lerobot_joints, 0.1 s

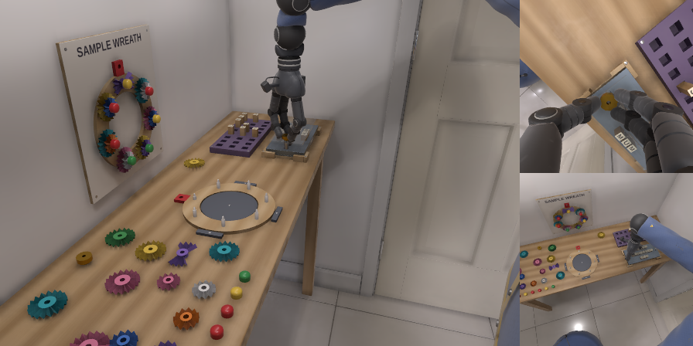R joints 122 48 -125 103 -76 17 167, 755 -382 76, 0 -1 -100, 90 -43 0, 16, tips 0 -19 176, 15 20 178, -15 18 178. Torso joints 509. Base. Camera 218 540 478, 51 -74 -45, -83 -56 0
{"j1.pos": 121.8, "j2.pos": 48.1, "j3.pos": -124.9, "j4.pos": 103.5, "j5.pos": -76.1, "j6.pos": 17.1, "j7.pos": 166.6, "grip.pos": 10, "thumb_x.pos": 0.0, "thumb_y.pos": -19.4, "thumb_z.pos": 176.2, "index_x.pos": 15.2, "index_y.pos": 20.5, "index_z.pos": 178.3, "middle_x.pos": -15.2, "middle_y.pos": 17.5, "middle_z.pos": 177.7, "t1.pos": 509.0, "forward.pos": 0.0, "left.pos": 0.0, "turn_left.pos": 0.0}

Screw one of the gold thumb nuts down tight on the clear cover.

{"j1.pos": 122.6, "j2.pos": 48.1, "j3.pos": -126.4, "j4.pos": 103.6, "j5.pos": -74.5, "j6.pos": 17.6, "j7.pos": 151.6, "grip.pos": 14, "thumb_x.pos": 0.0, "thumb_y.pos": -23.0, "thumb_z.pos": 176.2, "index_x.pos": 15.2, "index_y.pos": 23.0, "index_z.pos": 178.3, "middle_x.pos": -15.2, "middle_y.pos": 20.4, "middle_z.pos": 178.3, "t1.pos": 508.9, "forward.pos": 0.0, "left.pos": -0.1, "turn_left.pos": 0.1}
